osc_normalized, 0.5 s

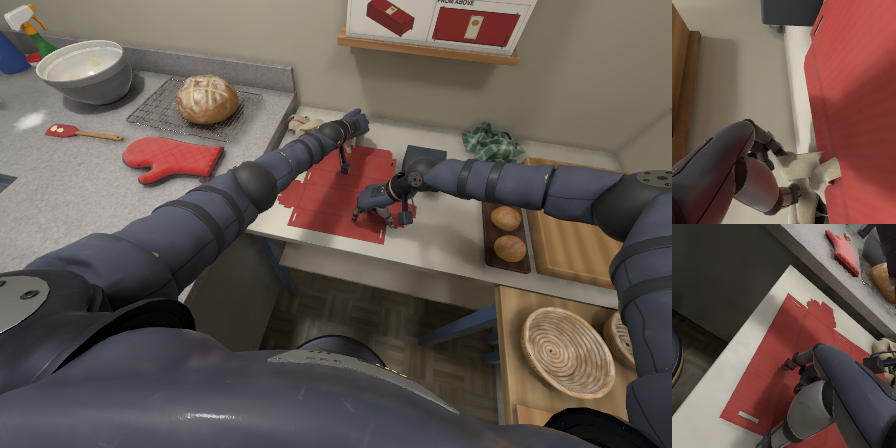R 500 6 22, -1 -9 -100, 6 99 -9, 66, tips 15 -12 123, 20 94 127, 6 43 75, -10 40 66, -22 39 60. L 827 127 52, 71 33 -62, -52 84 -16, 19, tips 15 -23 125, 15 -71 126, 6 -43 74, -10 -41 65, -22 -39 59. Base. Camera 116 15 634, 49 12 -86, 23 -97 0

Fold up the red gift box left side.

[0.204, 0.116, 0.023, 0.006, -0.003, 0.066, -0.48, 0.000, 0.000, 0.000, -0.037, 0.072, -0.022, 0.000, 0.000, 0.000, 0.000, 0.000, 0.000, 0.000, 0.000, 0.000, -0.030, -0.001, -0.056, 0.000, 0.000, 0.000, 0.62, 0.000, 0.000, 0.000, 0.000, 0.000, 0.000, 0.000, 0.000, 0.000, 0.000, 0.007, 0.000, 0.000, 0.000, 0.000, 0.000, 0.000, 0.000]
